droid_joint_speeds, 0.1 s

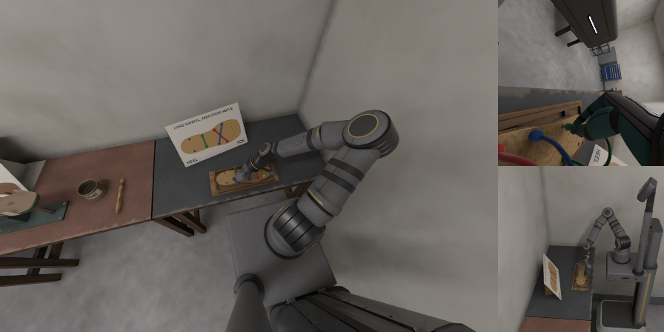R joints 64 51 59 136 5 23 -147, 345 109 63, 40 23 -89, -50 87 0, 0, tips 13 36 105, 14 47 105, 6 37 57. Torso joints 564. Base. Camera 5 142 740, 50 -12 -86, -24 -97 0

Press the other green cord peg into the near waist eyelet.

[0.00, 0.04, -0.05, -0.01, -0.03, 0.00, -0.03, 1.00, 0.000, 0.000, 0.000, 0.000, 0.000, 0.000, 0.000, 0.000, 0.000, 0.000, 0.000, 0.000, 0.00]
